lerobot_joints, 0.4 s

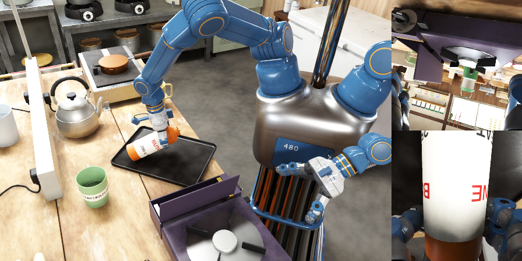R joints 10 51 -61 113 54 42 52, 254 -468 97, -8 15 -99, -87 -50 0, 57, tips 0 -42 115, 15 36 117, -15 38 117. L joints 58 80 62 133 45 -31 144, 424 -1 171, 41 -70 -58, 71 65 -28, 115, tips 0 72 115, 15 -71 117, -15 -71 117. Torso joints 248. Camera 1059 -55 819, -74 -27 -61, -35 94 1
{"right_j1.pos": 9.7, "right_j2.pos": 51.4, "right_j3.pos": -60.9, "right_j4.pos": 112.8, "right_j5.pos": 54.5, "right_j6.pos": 41.7, "right_j7.pos": 51.8, "right_grip.pos": 50, "right_thumb_x.pos": 0.0, "right_thumb_y.pos": -42.4, "right_thumb_z.pos": 115.4, "right_index_x.pos": 15.1, "right_index_y.pos": 36.2, "right_index_z.pos": 117.4, "right_middle_x.pos": -15.4, "right_middle_y.pos": 37.7, "right_middle_z.pos": 117.3, "left_j1.pos": 58.5, "left_j2.pos": 79.8, "left_j3.pos": 61.7, "left_j4.pos": 133.1, "left_j5.pos": 44.9, "left_j6.pos": -31.2, "left_j7.pos": 144.2, "left_grip.pos": 100, "left_thumb_x.pos": 0.0, "left_thumb_y.pos": 72.0, "left_thumb_z.pos": 115.5, "left_index_x.pos": 15.2, "left_index_y.pos": -70.6, "left_index_z.pos": 117.3, "left_middle_x.pos": -15.2, "left_middle_y.pos": -70.6, "left_middle_z.pos": 117.3, "t1.pos": 248.1}

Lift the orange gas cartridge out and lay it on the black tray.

{"right_j1.pos": 17.1, "right_j2.pos": 43.6, "right_j3.pos": -45.2, "right_j4.pos": 124.0, "right_j5.pos": 77.3, "right_j6.pos": 16.4, "right_j7.pos": 27.1, "right_grip.pos": 36, "right_thumb_x.pos": 0.0, "right_thumb_y.pos": -21.6, "right_thumb_z.pos": 109.1, "right_index_x.pos": 15.3, "right_index_y.pos": 16.2, "right_index_z.pos": 109.7, "right_middle_x.pos": -13.2, "right_middle_y.pos": 15.7, "right_middle_z.pos": 109.3, "left_j1.pos": 58.5, "left_j2.pos": 79.7, "left_j3.pos": 61.7, "left_j4.pos": 133.0, "left_j5.pos": 45.0, "left_j6.pos": -31.1, "left_j7.pos": 144.1, "left_grip.pos": 100, "left_thumb_x.pos": 0.0, "left_thumb_y.pos": 72.0, "left_thumb_z.pos": 115.6, "left_index_x.pos": 15.2, "left_index_y.pos": -70.7, "left_index_z.pos": 117.3, "left_middle_x.pos": -15.2, "left_middle_y.pos": -70.7, "left_middle_z.pos": 117.3, "t1.pos": 247.9}
